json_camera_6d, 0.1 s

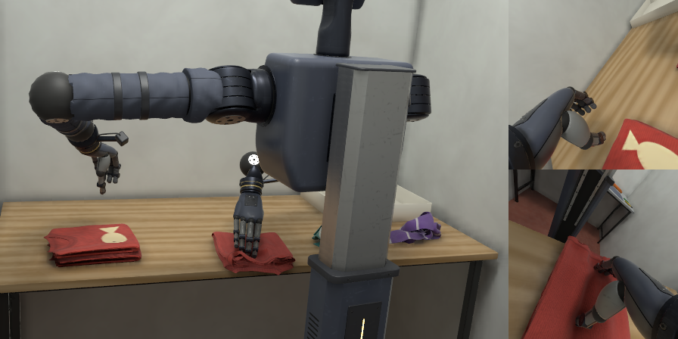R -4 201 1621, -8 97 24, 0 24 -97, 96, tips 16 -8 123, 20 106 124, 4 106 126, -12 107 121, -28 104 103. L -385 37 1606, -4 91 41, -21 39 -90, 49, tips 15 -15 125, 21 -79 126, 4 -79 126, -13 -80 122, -28 -82 109. Base. Camera 610, 7 -97 -24
{"right": {"position": [-0.004, 0.201, 1.621], "rotation": [0.997, 0.075, 0.013, -0.005, 0.235, -0.972], "gripper": 0.096, "thumb": [0.016, -0.008, 0.123], "index": [0.020, 0.106, 0.124], "middle": [0.004, 0.106, 0.126], "ring": [-0.012, 0.107, 0.121], "little": [-0.028, 0.104, 0.103]}, "left": {"position": [-0.385, 0.037, 1.606], "rotation": [0.977, 0.120, -0.176, -0.210, 0.392, -0.896], "gripper": 0.049, "thumb": [0.015, -0.015, 0.125], "index": [0.021, -0.079, 0.126], "middle": [0.004, -0.079, 0.126], "ring": [-0.013, -0.080, 0.122], "little": [-0.028, -0.082, 0.109]}, "base": [0.000, 0.000, 0.000]}

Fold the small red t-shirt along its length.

{"right": {"position": [-0.003, 0.203, 1.620], "rotation": [0.997, 0.065, 0.034, 0.017, 0.248, -0.969], "gripper": 0.096, "thumb": [0.016, -0.008, 0.123], "index": [0.021, 0.106, 0.124], "middle": [0.004, 0.107, 0.126], "ring": [-0.012, 0.107, 0.121], "little": [-0.028, 0.105, 0.102]}, "left": {"position": [-0.385, 0.037, 1.606], "rotation": [0.977, 0.120, -0.177, -0.210, 0.392, -0.896], "gripper": 0.050, "thumb": [0.015, -0.015, 0.125], "index": [0.021, -0.080, 0.126], "middle": [0.004, -0.079, 0.125], "ring": [-0.013, -0.080, 0.122], "little": [-0.028, -0.081, 0.109]}, "base": [0.000, 0.000, 0.000]}
